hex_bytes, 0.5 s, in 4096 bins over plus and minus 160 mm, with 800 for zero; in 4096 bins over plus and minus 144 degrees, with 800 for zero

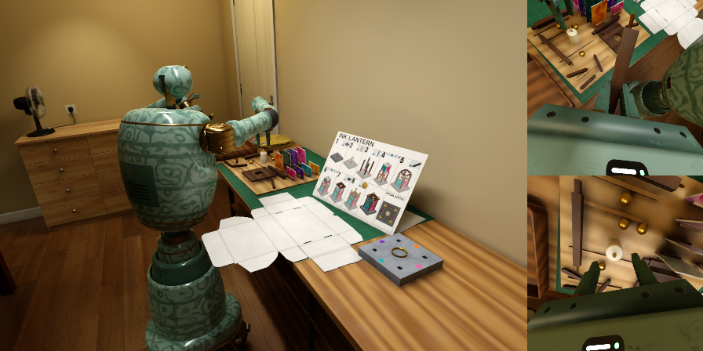R -34 537 1750, 1 100 0, 81 -1 -58, 56. L -344 411 1706, 60 71 -35, -49 -1 -87, 17. Base. Camera 660, -2 39 92, 100 6 0

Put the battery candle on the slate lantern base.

7F97ED9A480A7FD7F97CA8028027FD800800800FF2800800800
